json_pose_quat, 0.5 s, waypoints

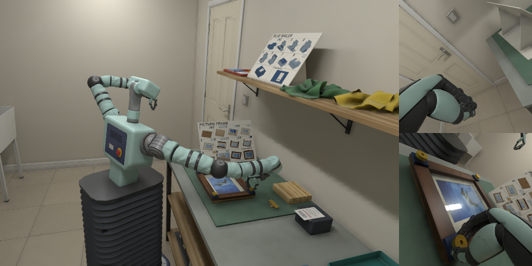R 468 -527 897, 0 0 -100, -2 100 0, 19, tips 13 23 104, 20 55 105, 5 55 104. L 411 361 1156, 1 0 -100, -100 3 -1, 0, tips 12 -36 104, 20 -41 105, 6 -43 105. Base. Camera -618 -1248 1635, 65 69 -33, 74 -67 5
{"right": {"position": [0.468, -0.527, 0.897], "rotation": [0.002, -0.008, 1.000, 0.002], "gripper": 0.019, "thumb": [0.013, 0.023, 0.104], "index": [0.020, 0.055, 0.105], "middle": [0.005, 0.055, 0.104]}, "left": {"position": [0.411, 0.361, 1.156], "rotation": [0.002, -0.696, 0.718, -0.002], "gripper": 0.000, "thumb": [0.012, -0.036, 0.104], "index": [0.020, -0.041, 0.105], "middle": [0.006, -0.043, 0.105]}, "base": [0.000, 0.000, 0.000]}

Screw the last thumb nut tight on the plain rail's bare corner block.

{"right": {"position": [0.467, -0.527, 0.897], "rotation": [0.000, 0.409, 0.913, -0.003], "gripper": 0.004, "thumb": [0.014, 0.033, 0.102], "index": [0.020, 0.052, 0.105], "middle": [0.005, 0.053, 0.104]}, "left": {"position": [0.410, 0.361, 1.156], "thumb": [0.012, -0.039, 0.103], "index": [0.019, -0.040, 0.105], "middle": [0.006, -0.041, 0.104]}}
